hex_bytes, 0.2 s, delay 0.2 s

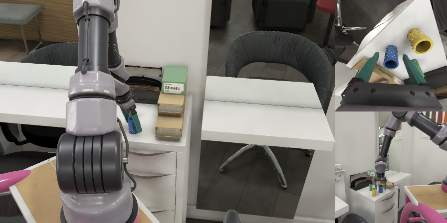R -125 842 1120, 21 97 16, -61 0 79, 70. Camera 875, 0 57 82, 100 -1 0

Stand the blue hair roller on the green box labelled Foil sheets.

7FF7FC8038008008009FF
